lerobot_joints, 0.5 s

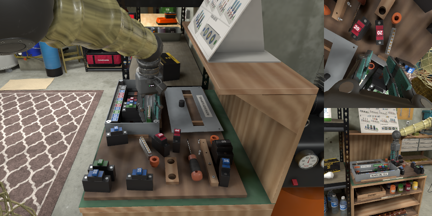R joints 125 39 48 104 -67 -67 -31, 743 -201 130, 0 0 -100, -99 14 0, 40. Torso joints 643. Camera 470 -846 558, 38 77 -50, 90 -44 1
{"j1.pos": 125.1, "j2.pos": 38.6, "j3.pos": 47.6, "j4.pos": 103.9, "j5.pos": -66.5, "j6.pos": -67.2, "j7.pos": -31.5, "grip.pos": 36, "t1.pos": 642.6}

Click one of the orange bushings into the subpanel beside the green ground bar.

{"j1.pos": 127.4, "j2.pos": 50.1, "j3.pos": 43.9, "j4.pos": 109.3, "j5.pos": -71.8, "j6.pos": -69.0, "j7.pos": -47.4, "grip.pos": 36, "t1.pos": 642.3}
